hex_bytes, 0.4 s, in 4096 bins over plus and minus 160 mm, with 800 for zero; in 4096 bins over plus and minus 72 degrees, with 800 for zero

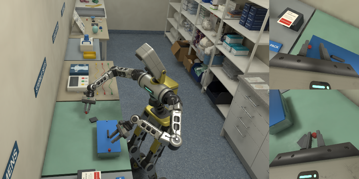R -296 1266 1593, -10 64 -76, -99 0 13, 17. L -60 1170 1195, -71 65 -28, -37 0 93, 36. Base. Camera 1348, 4 54 84, 100 -8 0

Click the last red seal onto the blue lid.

A083A17FC9147FE710FEF84B81A7BD82F80E7D7AC0800800800
